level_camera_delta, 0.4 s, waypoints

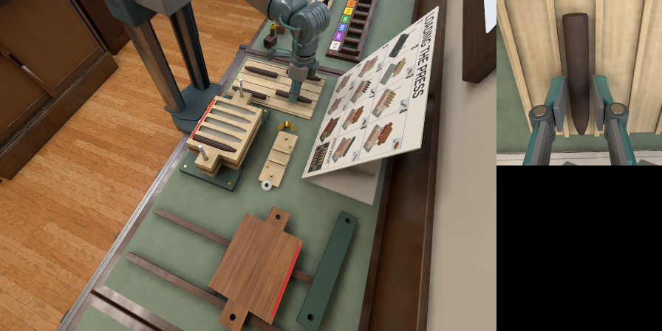R 128 550 537, -1 100 1, 41 0 91, 23. Base. Camera 580, -4 89 45, 100 4 0

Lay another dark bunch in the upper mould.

R500502500500500500492 B500500500
